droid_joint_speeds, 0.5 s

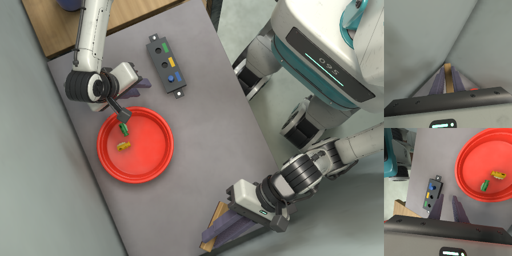R joints 85 57 -87 90 106 -100 -40, 410 -301 63, -34 16 -93, 90 -23 -37, 28. L joints 34 -13 -23 122 -14 -103 45, 558 65 209, 82 -11 -56, 21 -85 48, 21. Torso joints 298. Base. Camera 474 -67 1268, -6 -6 -100, -66 75 0

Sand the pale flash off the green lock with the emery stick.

[0.38, -1.22, -0.81, -0.83, -0.36, -0.19, 0.36, 0.78, 0.00, 0.01, 0.00, 0.00, 0.00, 0.00, 0.01, 1.00, 0.000, 0.000, 0.000, 0.000]
